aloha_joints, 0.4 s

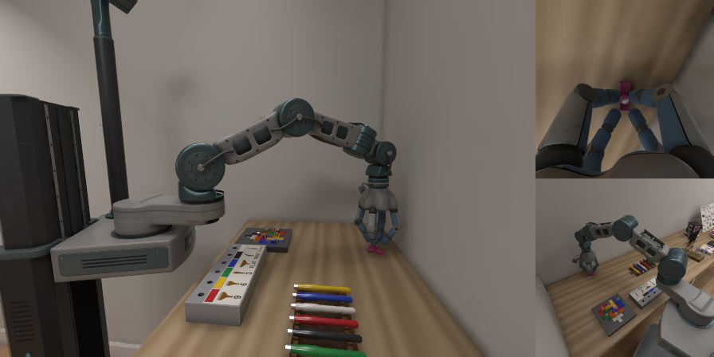R joints 17 -24 57 60 0 63 53, 727 10 42, 0 0 -100, 69 -72 0, 25, tips 0 -22 157, 22 0 157, 0 22 157, -22 0 157. Torso joints 579. Base. Camera 291 -712 340, 14 98 -13, 99 -14 -3
[0.304, -0.421, 0.998, 1.045, -0.001, 1.096, 0.921, 0.15, 0.000, -0.022, 0.157, 0.022, 0.000, 0.157, 0.000, 0.022, 0.157, -0.022, 0.000, 0.157, 0.579, 0.000, 0.000, 0.000]

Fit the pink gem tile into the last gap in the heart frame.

[0.341, -0.468, 1.027, 1.031, 0.000, 1.082, 0.938, 0.16, 0.000, -0.022, 0.157, 0.021, 0.000, 0.157, 0.000, 0.022, 0.157, -0.023, 0.000, 0.157, 0.579, 0.000, 0.000, 0.000]
